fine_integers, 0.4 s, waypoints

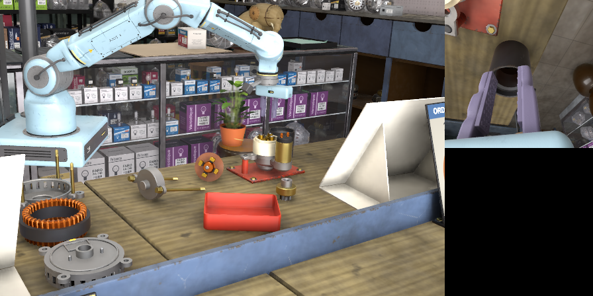R 706 26 149, 0 0 -100, -89 46 0, 24. Base. Camera 615 -1600 527, -2 96 -29, 100 3 3
70561,2642,14867,16270,-26817,19,2396,0,0,0

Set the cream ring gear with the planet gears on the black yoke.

68140,-5096,15474,10326,-29650,29,2396,-3,20,-4
